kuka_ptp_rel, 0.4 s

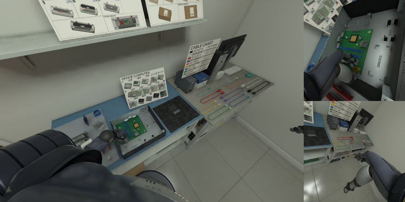R joints 82 102 -73 129 -101 64 -149, 409 -410 434, 0 0 -100, 100 0 0, 96, tips 15 -12 123, 21 106 124, 4 106 125, -13 107 122, -28 104 102. L joints -33 24 3 116 14 -58 20, 286 318 44, -20 -4 -98, -97 -14 21, 23, tips 15 -27 124, 24 -65 125, 6 -65 125, -10 -40 60, -21 -39 54. Torso joints 880. Base. Camera 121 28 788, 60 24 -76, 37 -93 0

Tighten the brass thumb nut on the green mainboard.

R: PTP_REL {A1 0.01, A2 0.45, A3 -0.09, A4 0.01, A5 0.26, A6 -0.31, A7 -0.40}
L: PTP_REL {A1 -0.09, A2 -0.60, A3 0.15, A4 0.38, A5 -0.81, A6 -0.58, A7 1.14}
L: GRIP(23.2)
L: SET_index({index_x 0.0, index_y -1.1, index_z -0.6})
L: SET_middle({middle_x 1.0, middle_y -0.8, middle_z -0.1})
L: SET_ring({ring_x 0.1, ring_y -0.3, ring_z 2.8})
L: SET_little({little_x -0.4, little_y -1.3, little_z 4.2})
